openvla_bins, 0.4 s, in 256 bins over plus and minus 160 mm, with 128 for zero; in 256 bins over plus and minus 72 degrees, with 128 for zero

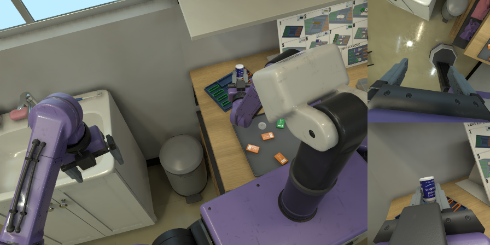R 222 -193 1195, 6 -81 58, 99 -3 -15, 31. L -205 107 724, 14 56 82, 91 -40 12, 94. Base. Camera 1827, -14 -56 -82

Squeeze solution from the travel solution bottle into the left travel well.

128 128 128 128 128 128 3 128 128 128 128 128 128 255 128 128 128
